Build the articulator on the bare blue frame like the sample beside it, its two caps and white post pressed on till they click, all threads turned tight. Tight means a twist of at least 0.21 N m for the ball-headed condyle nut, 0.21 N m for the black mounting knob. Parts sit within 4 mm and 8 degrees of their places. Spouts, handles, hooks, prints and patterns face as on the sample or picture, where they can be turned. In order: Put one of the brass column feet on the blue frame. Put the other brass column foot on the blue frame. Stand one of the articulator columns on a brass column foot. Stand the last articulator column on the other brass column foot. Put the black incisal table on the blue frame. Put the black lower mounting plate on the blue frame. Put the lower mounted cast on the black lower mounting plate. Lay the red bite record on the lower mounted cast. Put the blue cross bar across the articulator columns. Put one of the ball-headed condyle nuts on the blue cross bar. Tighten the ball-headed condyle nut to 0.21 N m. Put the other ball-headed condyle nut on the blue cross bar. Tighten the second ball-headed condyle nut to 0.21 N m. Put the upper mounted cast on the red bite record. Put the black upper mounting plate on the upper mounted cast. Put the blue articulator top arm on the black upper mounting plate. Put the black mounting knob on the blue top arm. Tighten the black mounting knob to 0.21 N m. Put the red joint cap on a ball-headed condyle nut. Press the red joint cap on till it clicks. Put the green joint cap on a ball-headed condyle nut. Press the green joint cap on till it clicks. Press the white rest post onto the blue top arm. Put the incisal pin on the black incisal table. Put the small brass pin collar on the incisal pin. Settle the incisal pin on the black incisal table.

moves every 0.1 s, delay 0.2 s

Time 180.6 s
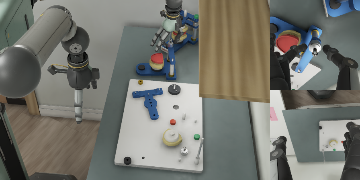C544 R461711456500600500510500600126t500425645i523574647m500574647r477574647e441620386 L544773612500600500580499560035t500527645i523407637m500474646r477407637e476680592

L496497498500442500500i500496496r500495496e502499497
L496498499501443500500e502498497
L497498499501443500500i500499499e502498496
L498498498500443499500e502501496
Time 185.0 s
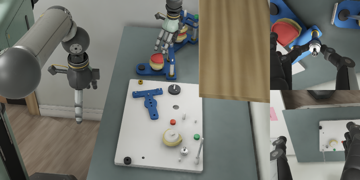C544 R461711456500600500510500600126t500425645i523574647m500574647r477574647e441620386 L544773612499600500581500558020t500520644i523419644m500482646r477415642e475673596

L497498499500556500500e503502497
L497498499500557500500e502503497
L497499499500556500500e502504497
L497499499500551500500e503504497
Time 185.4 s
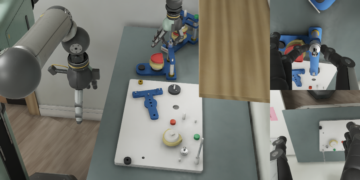C544 R461711456500600500510500600126t500425645i523574647m500574647r477574647e441620386 L544773612500600500597500476020t500519644i523421645m500482646r477414642e475673596

L497498499500545500500
L497498499500527500500e502502497
hold
hold
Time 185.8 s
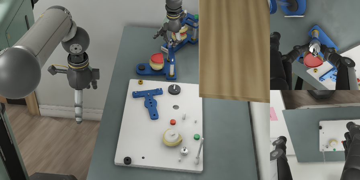C544 R461711456500600500510500600126t500425645i523574647m500574647r477574647e441620386 L544773612500600501558500418020t500520644i523421645m500482646r477414642e475672596

Lt500486495i500499499m500520492
Lt500489496m500516494r500498499
Lt500496499i500499500m500506499r500499500
L497498499500497500500t500501500i500500501m500499500
L498497499500483500500i500501501
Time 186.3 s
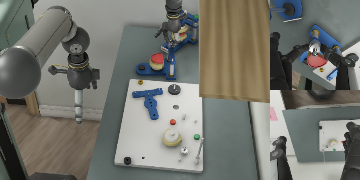C544 R461711456500600500510500600126t500425645i523574647m500574647r477574647e441620386 L544773612500600500555500417021t500520645i523420644m500481646r477414642e474673596

L498497498500467500500
L498498498500455499500t500500499m500499500r500499500
L498498498500448499500t500503500i500499499m500498500r500498499
L498498499500443500500t500506500i500491495m500495500r500493495
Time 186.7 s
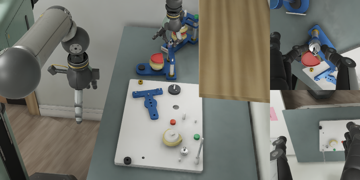C544 R461711456500600500510500600126t500425645i523574647m500574647r477574647e441620386 L544772612500600500586500448026t500522645i523421646m500479646r477415643e475675596

L497499498500442500500i500485491r500488492
L497499498500443500500i500485490r500489492
L497498499501443500500i500488491r500491493
L497499498501444500500i500490492r500493494
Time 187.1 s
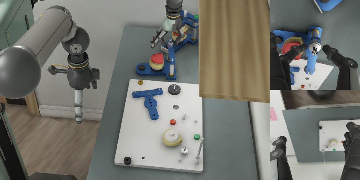C544 R461711456500600500510500600126t500425645i523574647m500574647r477574647e441620386 L544772612500600500595500532035t500527645i523408638m500474646r477405636e476679593

L497498497500444500500i500493494e503502493
L496498498500443500500i500496496
L496498499501443500500i500498498r500498498e500499499
L496499498501443500500e499498501
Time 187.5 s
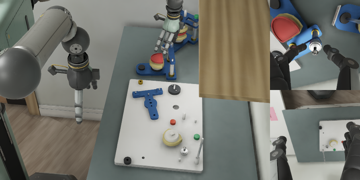C544 R461711456500600500510500600126t500425645i523574647m500574647r477574647e441620386 L545772612500600500539500592036t500528645i523399631m500474646r477399630e477680590

L496498499500443499500e500500502
L497498499500441499500e501501497
L496499499500442500500e502501495
L497498497501442500500e503501495
